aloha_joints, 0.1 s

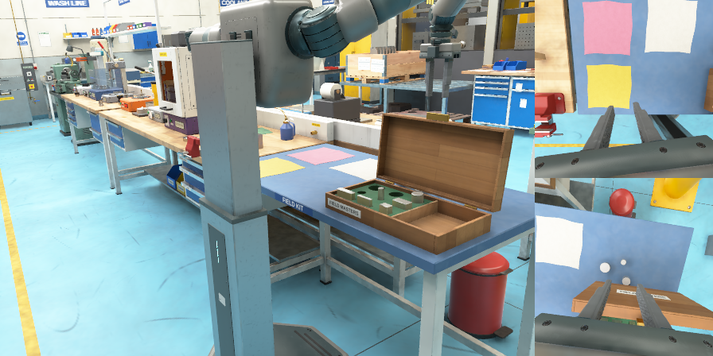R joints 119 30 -128 101 113 -65 -123, 611 -179 363, -1 0 -100, 0 -100 0, 54. L joints 99 89 -90 137 -83 96 -123, 360 440 368, 0 0 -100, 15 -99 0, 41. Torso joints 917. Base. Camera -699 -1171 566, 50 81 -30, 84 -53 -5
[1.735, 1.550, -1.577, 2.392, -1.454, 1.677, -2.145, 0.32, 2.077, 0.516, -2.227, 1.757, 1.972, -1.141, -2.139, 0.42, 0.917, 0.000, 0.000, 0.000]

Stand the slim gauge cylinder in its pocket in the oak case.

[1.735, 1.550, -1.577, 2.391, -1.454, 1.677, -2.146, 0.32, 1.973, 0.514, -2.193, 1.728, 1.900, -1.134, -2.119, 0.42, 0.917, 0.000, 0.000, 0.000]
